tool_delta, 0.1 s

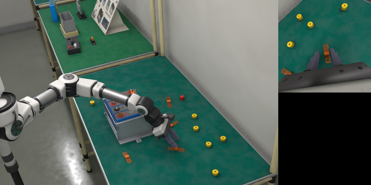R 67 1115 1215, 55 82 -15, -27 0 -96, 37. Base. Camera 1160, -5 57 82, 100 8 0

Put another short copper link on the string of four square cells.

R499502505498500503500
